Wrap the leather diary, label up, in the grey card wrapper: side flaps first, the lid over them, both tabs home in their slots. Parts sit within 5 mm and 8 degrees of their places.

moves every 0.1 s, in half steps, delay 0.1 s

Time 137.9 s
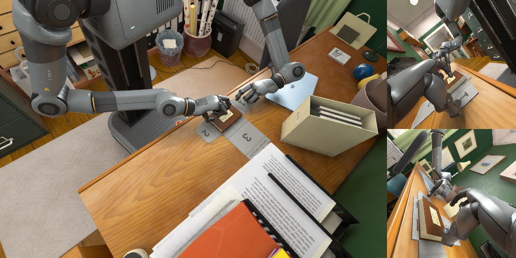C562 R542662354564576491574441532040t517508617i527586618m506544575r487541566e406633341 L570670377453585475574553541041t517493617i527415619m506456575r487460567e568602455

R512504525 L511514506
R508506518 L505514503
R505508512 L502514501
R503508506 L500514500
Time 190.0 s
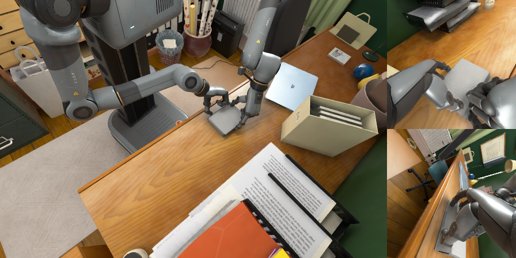C562 R542674366533586462583493556041t518507617i527585618m506544575r487541566e425637340 L559670359462591514478476595054t518494624i529392622m506456566r487459560e578576453

Ri500500501
hold
Lt499499500i498518504m500500499
Rt491501500 Lr500499499
hold
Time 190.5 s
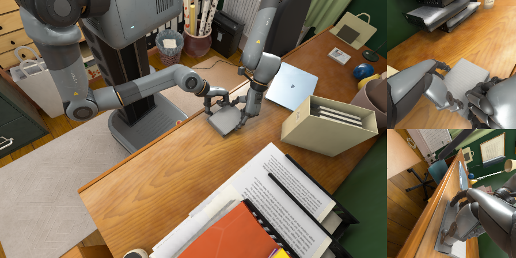C562 R542674366533586462583492555041t518507618i527584619m506544575r487541566e425637340 L559670359462591515478476595054t517495624i529392621m506456566r487458559e578576453

Ri500501501
Rt491501499 Lt499500500
Ri500501500 Lt500501500
R511508481 Lr500501501
Rt490501499 Lm500500501
R510506482t490502500i500501501
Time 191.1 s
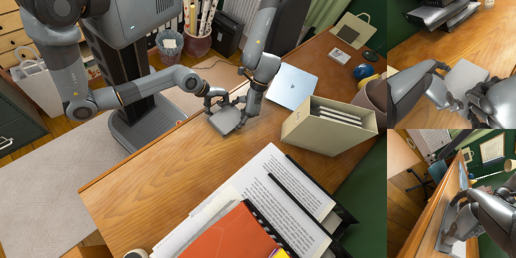C562 R543674365533586462583492555041t517507617i527585618m506544575r487541566e425637340 L559670359462591515478476595055t517495624i529392622m506456566r487459559e578576453

R508502486496498498500 L488510509t499499500
Lt499506499m500501508r500502507
R510500485i500501500 L485510510t499507499i498521504
L486510508505504503500i498524504r500500505
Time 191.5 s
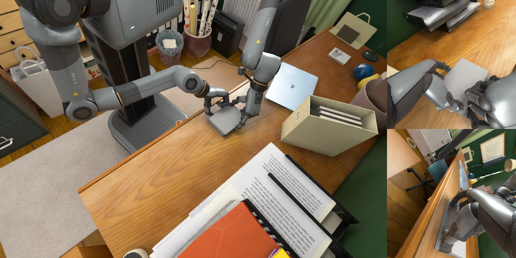C562 R543674365533586462583493555040t517508618i527585619m506544575r487541566e425637340 L559670359462591514478476595059t517500624i529391621m506457573r487461565e578576454

L486510508t500502500i497527504r500499502
Lt500499500i497530504
R500502500500500500500t492501499 L500502500500500500500i497532504
Li497534503
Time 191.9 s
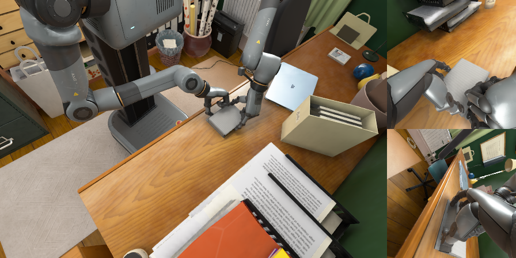C562 R543674365533587462583493555040t516508618i527586619m506544575r487541566e425637340 L559670359462591515477475594059t516501623i529395622m506457575r487460567e578576453

Rt494500499 Li497530501
Li497526500
Rt497499500i500499500
hold
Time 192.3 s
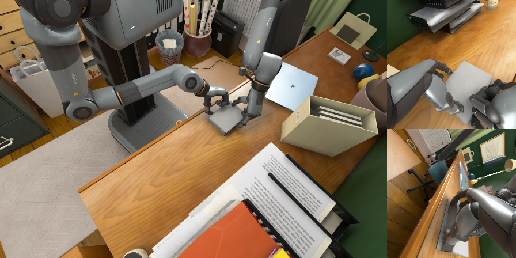C562 R542674366533587463583492556040t513509617i527587619m506544575r487541566e424637340 L560669358462592513476477594052t516500623i528407625m506457575r487460567e578576453

R509500484495500497500t498499500i500498500 L485512515505506503500
R512498477491500495500t499498500 L477514522509512505500
R513498475 L476516523509512505500i498524500
R512498477t498499500
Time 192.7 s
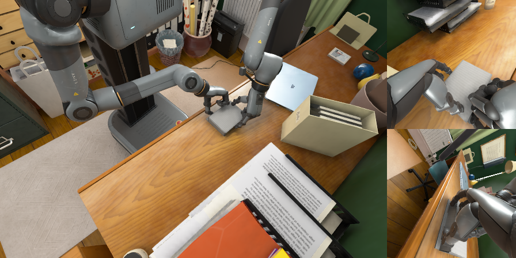C562 R542674366534586462582493557041t517507617i527586618m506544575r487541566e425637339 L559669359462591516479475595055t516501623i528401624m506457575r487460567e578576453

Ri500498500 Li497532501
Li497534501
Rt495499501i500497501 Li497535500
Li496537500
Li496538500
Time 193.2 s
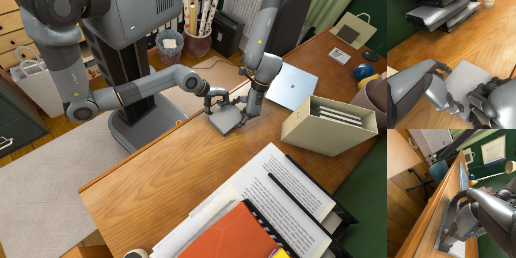C562 R543674366534586462582493557041t518507617i527586618m506544575r487541566e425637339 L559669359462591516479475595056t516500623i529400624m506457575r487460567e578576453

Li496539499
R509500480496504495500t494500500 L482516515503506504500
R508502481i500497500 L484518516499506502500i496539499
R510502482496502495500 L485520519497506501500
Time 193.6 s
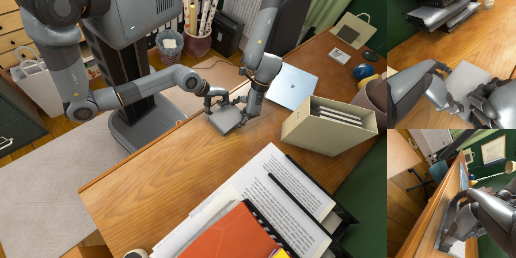C562 R542674366534586461582493557041t518507617i527586619m506544575r487541566e424637340 L559669358462591514479476595055t516500623i528401624m506457575r487460567e578576453

R510502482494502494500 L483518518497506501500i496538498
R508502481i500496500 L484518516499506502500
R508502481 L484520516499506502500
R508502481 L487522516499506502500t500498501i497536498
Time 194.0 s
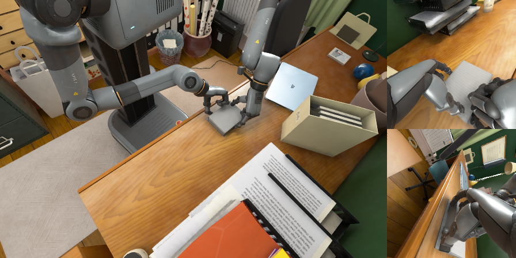C562 R542674366535585460582493557041t517507617i527586619m506544575r487541566e424637340 L559670358463592510479481596056t517503623i528405624m506457575r487460567e577577455

R507502483 L486524517499506502500
Rt495500500i500495500 L486524517499506502500t499495501
L487524520499506502500t499494501
R507502483 L487526520t498492501
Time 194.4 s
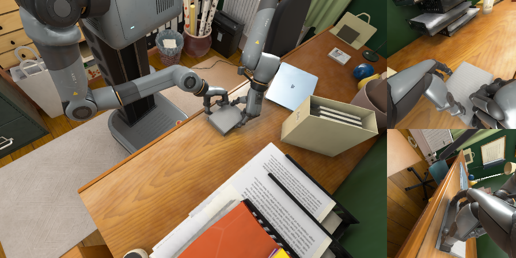C562 R542674366535585460582493557041t517507617i527586619m506544575r487541566e424637340 L560670357464593509480483596057t518505623i528407625m506457575r487460567e577577455

L487526520499504502500t498491501
Ri499494499 Lt497490501
Lt497489501
Lt497488501
Rt495499501i500496501 L485524519t496489501i497531498
R505502487t495494506i500498507 L488522518t496495502i498525502
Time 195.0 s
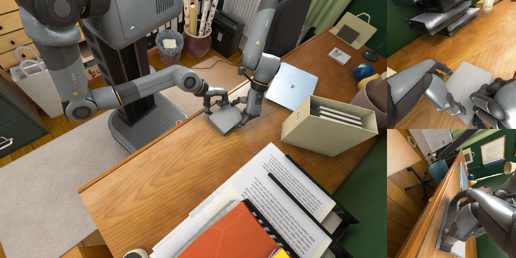C562 R542674366535585460582492557040t517508617i527585618m506544575r487541566e424637341 L560670357463593509480482596057t518505623i528407625m506457575r487460567e578577454

R504502489t495486506i501508509 L490520515t496501501i498521503
R501502489t496481501i502517504 L494516511499504502500t495503500i498516503
R502502492t497482496i502519499 L496514507t496505498i499513502
R500498500t498486495i502516496 L501508503501504503500t497505498i499509502
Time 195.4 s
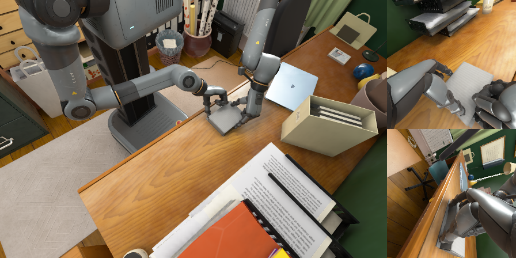C562 R541674366535585460582493557057t515494623i528591627m506544575r487541566e423637341 L560670357463593509480482596057t516506624i528408627m506457575r487460567e578577454

R494492506t499491496i501511497 L504500500502504501500t498505498i499505501
R483482511t500496498 L510484499t499505498i500501500
R474468511t502502502 L514466499t502503499i501495499
R468450505t503503503 L520448504t503502500i501488497
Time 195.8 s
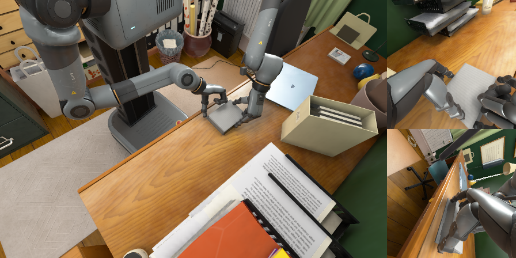C562 R539671368536584459582492556075t514483619i529605623m506544575r487541566e420637342 L562667357463592510481482596060t514512621i527413628m506457575r487460567e578574454

R462436498 L525438513i501484496
R462430495t501503501 L530432521i501485496
R464430494e489494494 L529432523e493444530
R472444496e490496492 L522446519
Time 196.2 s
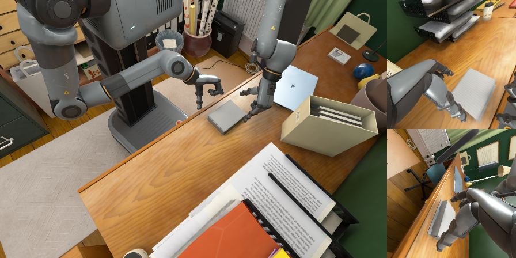C562 R531656368536584459582492556071t517486622i529605623m506544575r487541566e415635339 L567653360463592510481482597068t517513622i528400626m506457575r487460567e577564460

R481464497 L516464513
R490482497 L508482507
L504494502
R500500500
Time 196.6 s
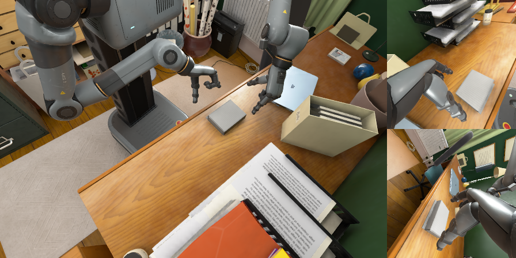C562 R527649367536584459582492556071t517487622i529605623m506544575r487541566e414635339 L570646363463592510482482597069t517513622i529398625m506457575r487460567e576560462

R500502500
hold
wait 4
R500504500
hold
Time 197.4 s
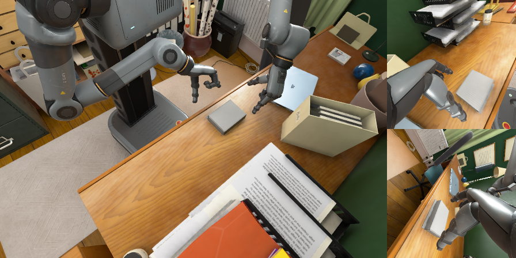C562 R527649367536584459582493556070t517487622i529605623m506544575r487541566e414635339 L570646363463592510482482597069t517513622i529398625m506457575r487460567e576560462

hold
hold
hold
hold
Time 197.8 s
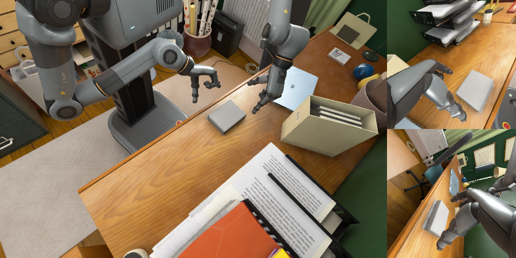C562 R527649367536584459582493556070t517487622i529605623m506544575r487541566e414635339 L570646363463592510482482597069t517513622i529398625m506457575r487460567e576560462

hold
hold
hold
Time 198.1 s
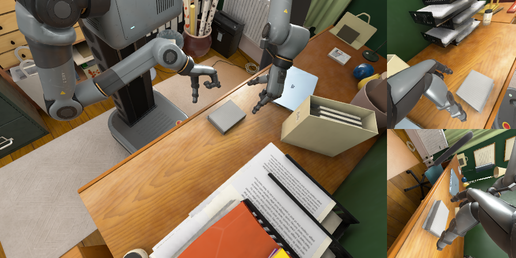C562 R527649367536584459582493556070t517487622i529605623m506544575r487541566e414635339 L570646363463592510482482597069t517513622i529398625m506457575r487460567e576560462

hold
hold
hold
hold
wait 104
done
